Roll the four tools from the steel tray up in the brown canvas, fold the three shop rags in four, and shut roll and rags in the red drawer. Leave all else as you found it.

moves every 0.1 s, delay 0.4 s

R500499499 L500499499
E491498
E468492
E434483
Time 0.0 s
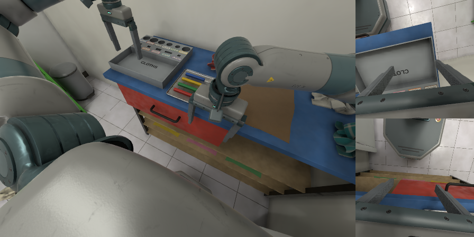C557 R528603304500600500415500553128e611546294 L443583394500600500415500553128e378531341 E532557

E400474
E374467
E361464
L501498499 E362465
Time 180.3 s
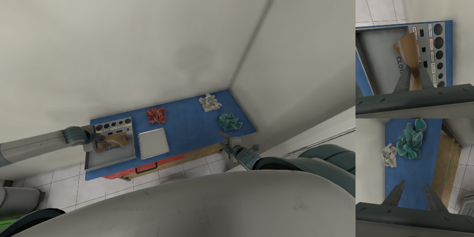C558 R568686329485570569516571431061e625625212 L384688325491594533474466590024e342578251 E488558

L504503488497500499500
L503504488497500499500
L503504488497500499500
L503504489496500499500
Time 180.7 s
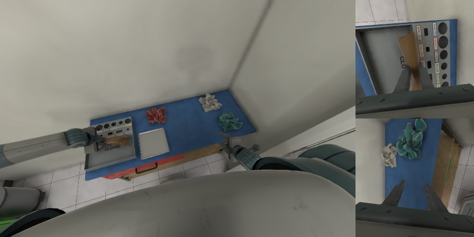C558 R568686329485570569516571431061e625625212 L385690323491595530474468591024e342578252 E488558

L504505489494500499500
L504505489493500498500
L504506489492500498500
L503506488492500498500
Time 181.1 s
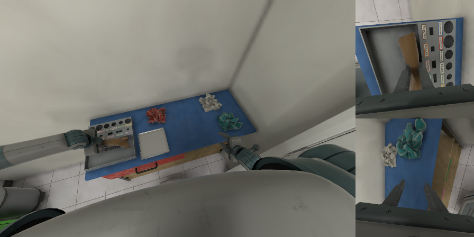C558 R568686329485570569516571431061e625625212 L385692319492596527474472592024e342578251 E488558

L504506488492500498500
L503506488492500498500
L504506488492500498500
L503506489492500498500
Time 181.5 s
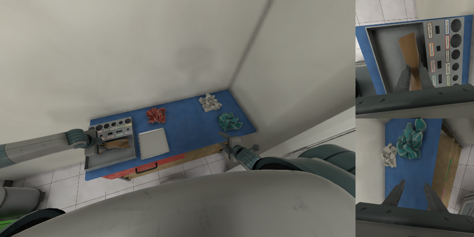C558 R568686329485570569516571431061e625625212 L386694316494598520473479594024e342578253 E488558

L504506489492500497500
L503507490491500497500
L503506490491500497500
L503504493
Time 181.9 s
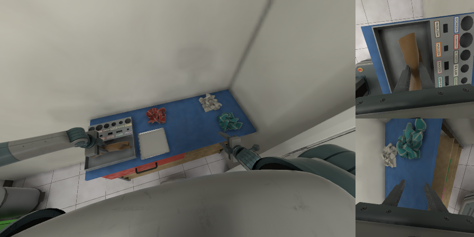C558 R568686329485570569516571431061e625625212 L387696313496599511473488595024e343578255 E488558

hold
hold
hold
hold
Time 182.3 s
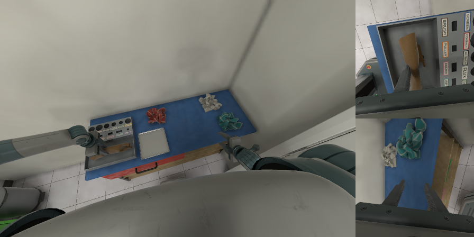C558 R568686329485570569516571431061e625625212 L388698310499600502473498596024e344579257 E488558

L500499499
hold
hold
hold
hold
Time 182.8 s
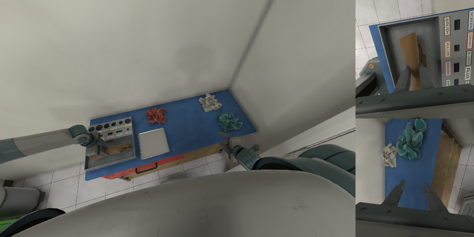C558 R568686329485570569516571431061e625625212 L388699309500600500473500596024e344579258 E488558

hold
L500500499
L500502499
L501503499
L501504499
L501504500
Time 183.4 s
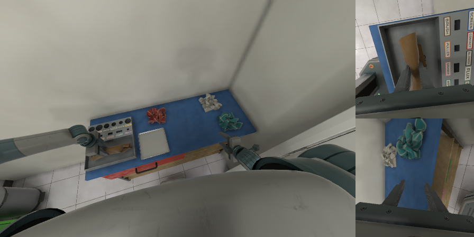C558 R568686329485570569516571431061e625625212 L388699309500600500473500596024e344579258 E488558

L500504500
L501504500
L501499499
hold
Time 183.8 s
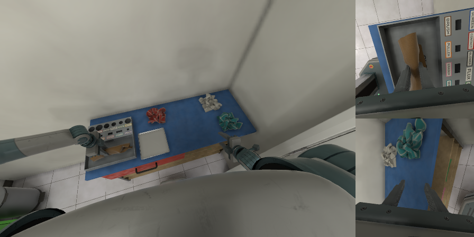C558 R568686329485570569516571431061e625625212 L388700309500600500473500596024e345580258 E488558

hold
hold
hold
hold
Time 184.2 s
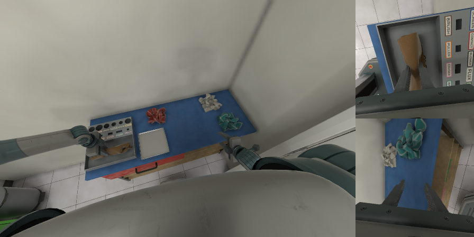C558 R568686329485570569515571431061e625625212 L388701309500600500472500596024e345580259 E488558

hold
L500499499499500500500
L500500500496500499500
L500500501493500498500
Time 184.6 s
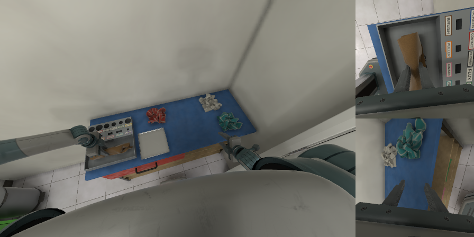C558 R568686329485570569515571431061e625625212 L388701309500600500473500596024e345580259 E488558

L499501502491500498500
L499501502490500497500
L499502502489500497500
L499502502489500497500
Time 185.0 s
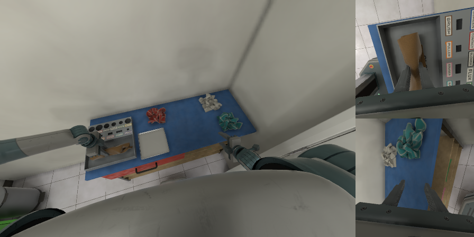C558 R568686329485570569516571431061e625625212 L388701309500600499472501596024e345580259 E488558

L500502502488500497500
L500502502488500497500
L500503501488500497500
L500502501488500497500
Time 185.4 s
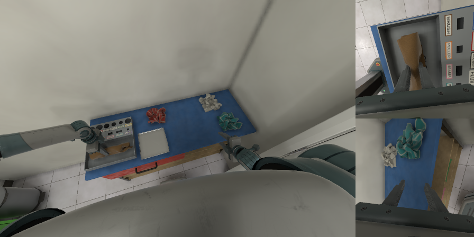C558 R568686329485570569515571431061e625625212 L388701310503599489473512596024e347580264 E488558

L500501501489500497500
L500499502490500497500
L501499501492500498500
hold
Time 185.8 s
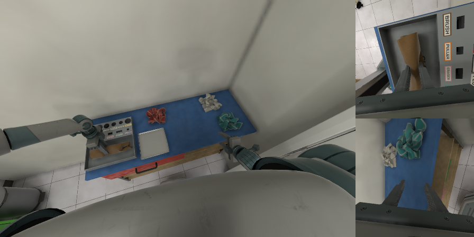C558 R568686329485570569515571431061e625625212 L388701311507597476473524593024e350582270 E488558

hold
L500499500500500500500
hold
hold
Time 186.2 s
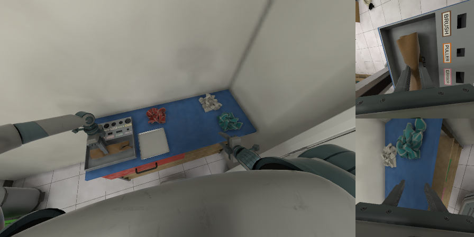C558 R568686329485570569516571431061e625625212 L388701311510593465475536590024e354584275 E488558

hold
hold
hold
L500499500500500500505
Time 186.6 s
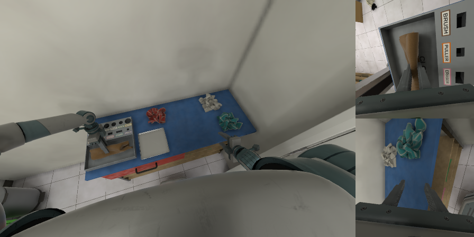C558 R568686329485570569516571431061e625625212 L388701311510593464475538589016e355585276 E488558

L500499500500500500512
hold
L500499501500500500507
hold
L500499501500500500507
L500499501
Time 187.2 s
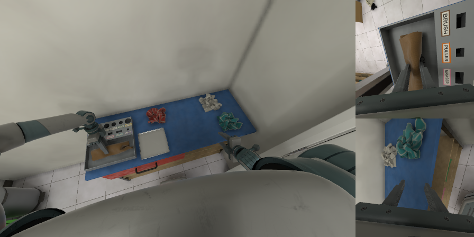C558 R568686329485570569516571431061e625625212 L388701312510593464475538589028e355585276 E488558

L500499501500500500504
L499496502e500496502
L499494503501500500505e500495504
L499492504
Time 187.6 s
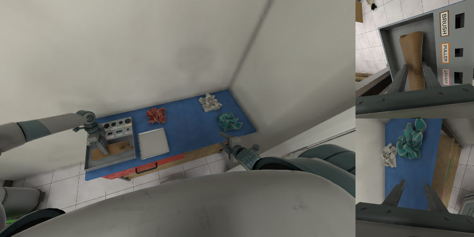C558 R568686329485570569516571431061e625625212 L387701312510593464475538589042e355585276 E488558

L500491504500500500505
L500491504
L499490504500500500504
L499487505504500501500
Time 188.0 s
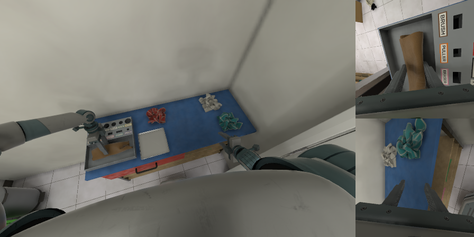C558 R568686329485570569516571431061e625625212 L387701313510593464475538589051e355584276 E488558

L498483505508500502505
L498480505511500503500
L498479505512500503505
L498478505512500503500
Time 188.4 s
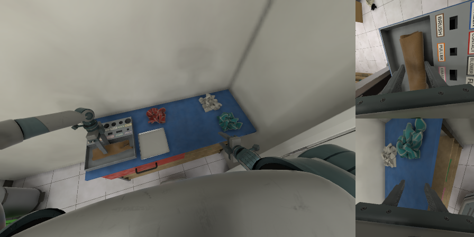C558 R568686329485570569516571431061e625625212 L387698314510593464475538589060e355583277 E488558

L499480505512500503500
L499485503
hold
hold
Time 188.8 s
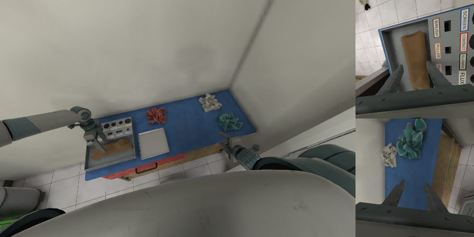C558 R568686329485570569516571431061e625625212 L386693316508596473474528592070e351578273 E488558

hold
hold
hold
hold
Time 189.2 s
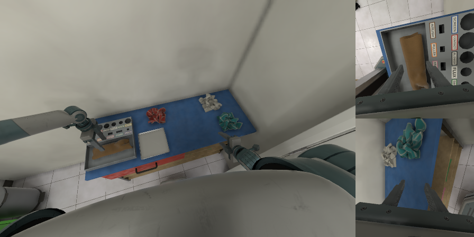C558 R568686329485570569515571431061e625625212 L386688318505598482473518595070e347574268 E488558

hold
L500499498
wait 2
Re495503497
Re485508490
Re475513484
Re467515481
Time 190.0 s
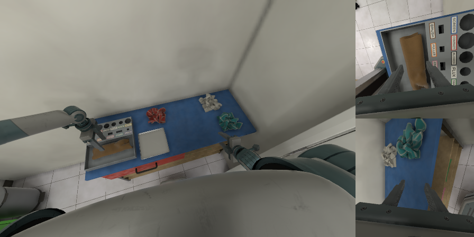C558 R568686329485570569516571431061e625625212 L385688318505598483473518595070e347574268 E488558

Re463516480
Re463516481
hold
hold
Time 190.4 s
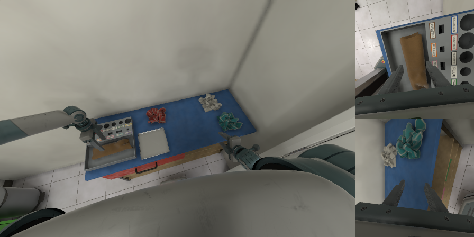C558 R568686329485570569516571431061e622626210 L385688317505598483473518595070e347574267 E488558

hold
hold
hold
R505496506497505500497e491509508
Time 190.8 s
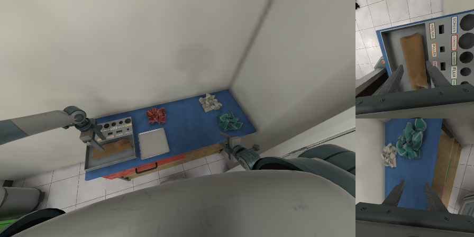C558 R569686329485570569515571431061e612631204 L386688318505598483473518595070e347574268 E488558

R510493512493509500496e487517519
R514489517490513500500e484523530
R516489519488514500500e485525537
R516488519488515500500
R516487519488515500497
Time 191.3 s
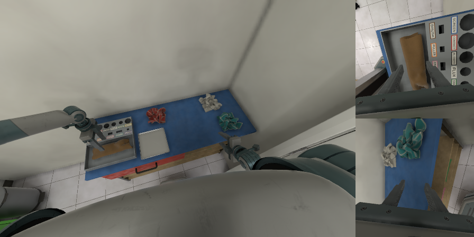C558 R569686329485571569515571431059e610632204 L385688318505598483473518595070e347574268 E488558

R516487518488515500500
R516487518488515500500
R516487518488515500500
R516487519488515500497
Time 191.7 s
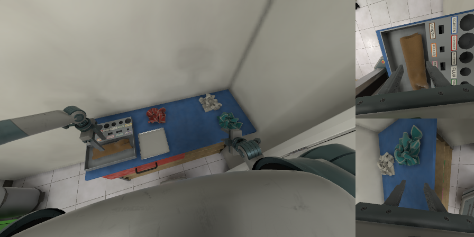C558 R573683335494578562505562422057e605639213 L385688318505598483473518595070e347574268 E488558

R516487519488516500500
R516488518488516500500
R520493516489517501500
R525499515490517502497
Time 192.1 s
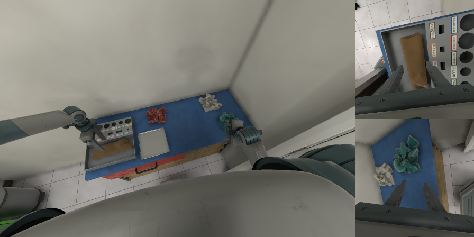C558 R578679341504585552491552415054e601645228 L386688317505598483473518595070e347574267 E488558

R529505513492518503500e490504535
R532507513493519503500e490503531
R532509513494519504500
R532509513493519503500
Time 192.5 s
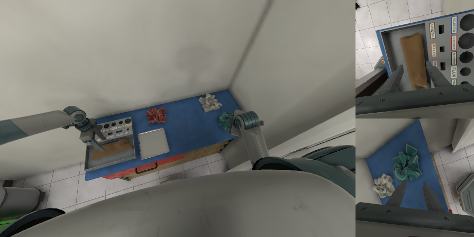C558 R583676347511591540476541412051e598649245 L386688317505598483473518595070e347574267 E488558

R532509513494519503500
R532508513493519503497
R532508513494520503500
R532508513494519504500
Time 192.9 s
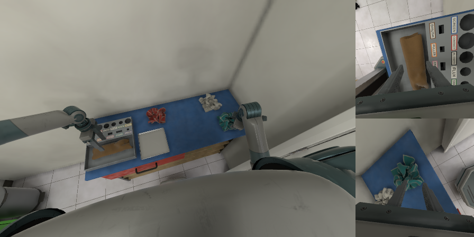C558 R592678351514595529458532415048e595650255 L386688317505598483473518595070e347574267 E488558

R532508513494519503500
R531508513493519503500
R531508513493519503500
R529507512494518503497
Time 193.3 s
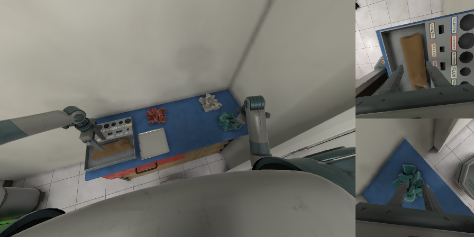C558 R601681355516597519440524424045e594649264 L386688317505598483473518595070e347574267 E488558

R522505509496514502500
hold
hold
R502499499500501500500 L500499499
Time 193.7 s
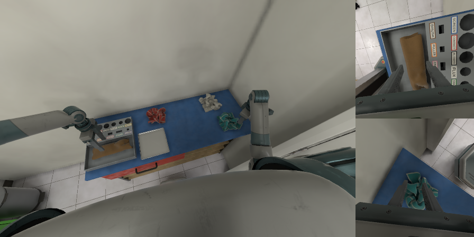C558 R611684359515599508425517436045e594647274 L386688317505598483473518595070e347574267 E488558

hold
hold
hold
hold
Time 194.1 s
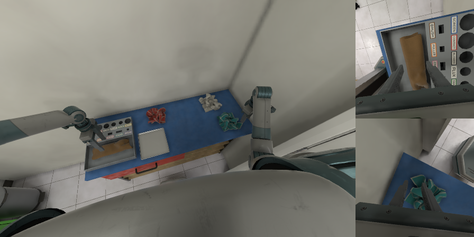C558 R616685362514599503418513445042e595645280 L385688317505598483473518595070e347574267 E488558

hold
hold
R501500499
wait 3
R503507500
R505515502e496501502
R507522503
R507525503
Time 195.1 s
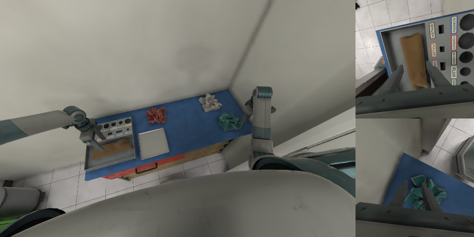C558 R617685362514599503418513445042e595645280 L385688317505598483473518595070e347574267 E488558

R507526503
R507525503
R505518502
hold
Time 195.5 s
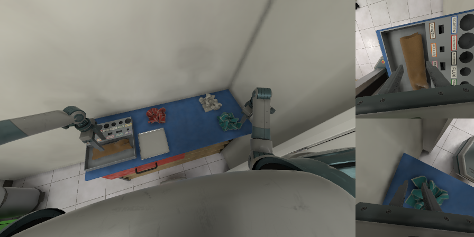C558 R618689362513599503417513445042e595645280 L385688317505598483473518595070e347574267 E488558

R502503500
hold
hold
hold
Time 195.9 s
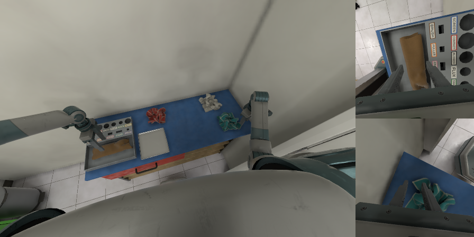C558 R620697363513599503417513445042e594645279 L385688317505598483473518595070e347574267 E488558

R500501499
R500503499
R500505499
R500506499
R500507499
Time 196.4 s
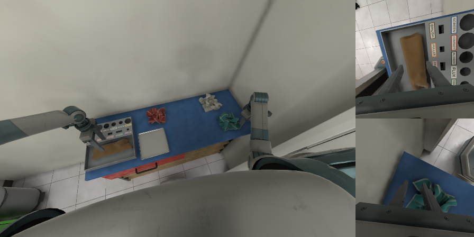C558 R620698364514599503418513445042e594645279 L385688317505598483473518595070e347574267 E488558

R500507499
R500507499
R500507499
R500507499
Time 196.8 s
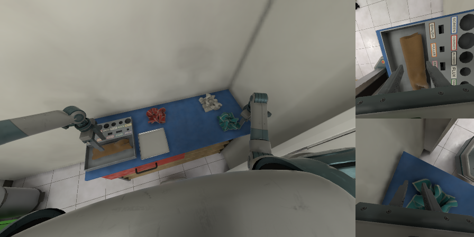C558 R620699364514599503418513445042e594645279 L385688317505598483473518595070e347574267 E488558

R500508499
R500507500
R500507500
R500507499
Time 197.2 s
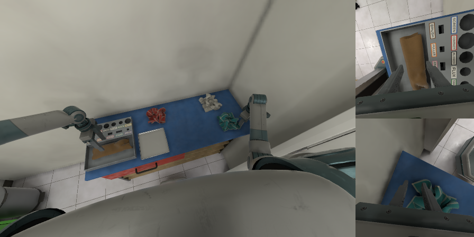C558 R620701364514599503418513445042e594646279 L385688317505598483473518595070e347574267 E488558

R500507499
R501505499
hold
hold
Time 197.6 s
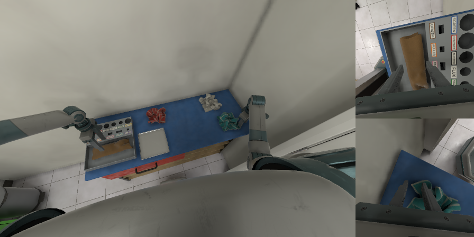C558 R620704364514599503418513445042e593646279 L385688317505598483473518595070e347574267 E488558

hold
hold
R499499498500501500494
R498499498500501500487
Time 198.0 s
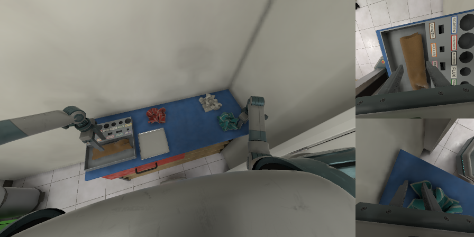C558 R620706364513599503418513445042e593646278 L386688317505598483473518595070e347574267 E488558

R496499497
R496498497500500500493
R496498496
R496497496500500500493
R496498496
